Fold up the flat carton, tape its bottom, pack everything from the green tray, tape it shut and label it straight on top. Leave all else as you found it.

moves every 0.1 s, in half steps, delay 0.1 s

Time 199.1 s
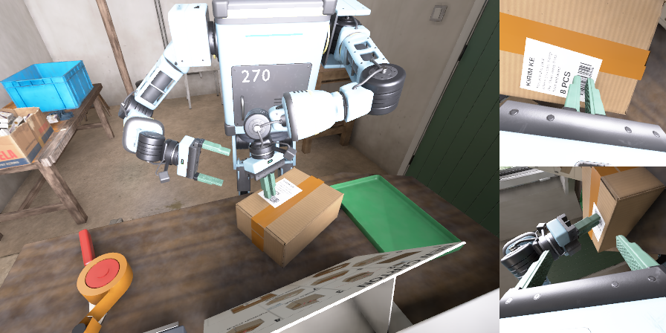C537 R482597381595526485474596504105e393585457 L515618375517597481425500434009e580547392

L498446500e505466493
L497422505500500500540e505452493
L494414511500500500540e503452493
L492412512500500500540e499452494
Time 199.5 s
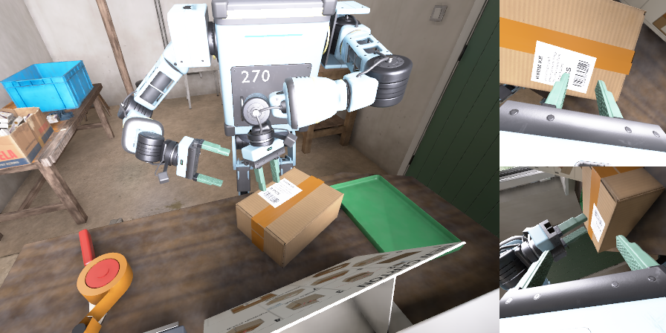C537 R482596381595526485474596504105e393585457 L514604376517597481425500434058e580539390

L492410510500500500540
L490408510500500500532
L494432509
L497470505
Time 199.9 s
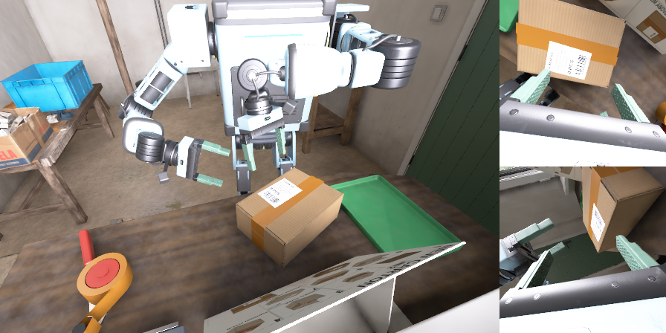C537 R482596381595526485474597504105e393585457 L512585378517597480425500434105e580530390

hold
hold
hold
hold
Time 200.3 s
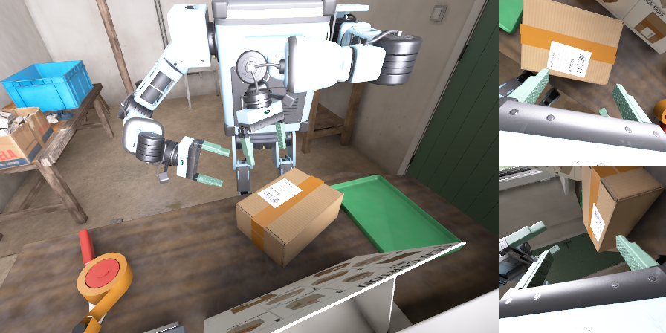C537 R482596381595526485474596504105e393585457 L512585378517597481425500434105e580529390

hold
hold
hold
hold
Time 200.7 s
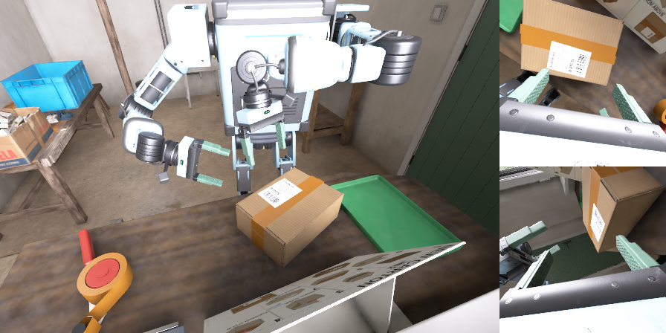C537 R482596381595526485474596504105e393585457 L512585378517597481425500434105e579529390

hold
hold
hold
hold
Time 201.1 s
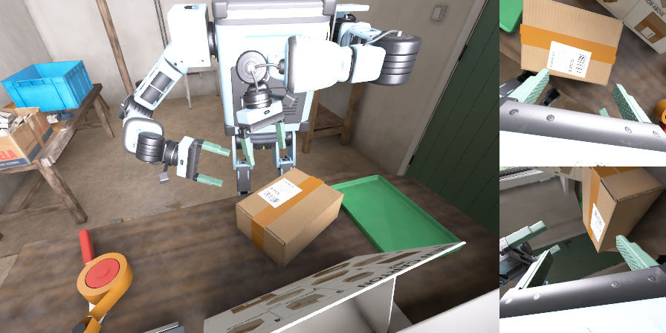C537 R482596381595526485474596504105e393585457 L512585378517597481425500434105e579529390

done
